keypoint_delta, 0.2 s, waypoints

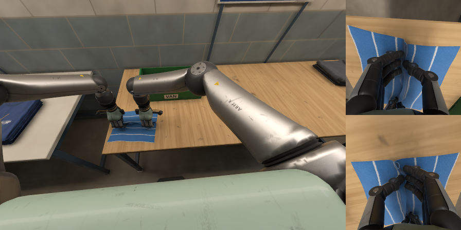R -150 639 377, 1 100 -6, -2 -6 -100, 0, tips 0 -6 142, 23 8 145, 0 11 146, -23 8 145. L -328 640 373, 0 100 -8, -6 8 100, 1, tips 0 7 142, 23 -8 144, 0 -11 146, -23 -8 145. Base. Head -5 55. Camera 657, 0 82 57, 100 0 0

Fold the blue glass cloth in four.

R500501500t500503499i500499500m500495499r500499500 L500501500500499496500499505t500495498i500501500m500505499r500501500 B500500500
